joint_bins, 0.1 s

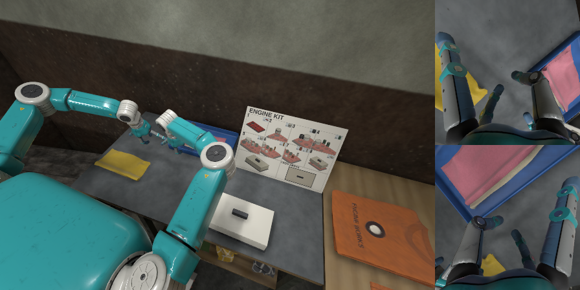R joints 99 27 -83 77 -96 77 61, 554 -22 98, 29 0 -96, -94 -20 -28, 23, tips 0 -18 123, 95 0 109, 0 18 123, -95 0 110. L joints 102 50 -94 97 -93 68 82, 543 157 97, 30 1 -95, 93 20 29, 23, tips 0 18 123, 94 0 110, 0 -18 123, -95 0 110. Torso joints 357. Base. Camera 31 -405 782, 64 25 -72, 39 -92 3

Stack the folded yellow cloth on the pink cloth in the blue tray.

129 123 129 130 131 131 134 47 128 128 128 128 128 128 128 128 128 128 128 128 127 137 128 139 130 129 128 45 128 128 128 128 128 128 128 128 128 128 128 128 128 128 128 128
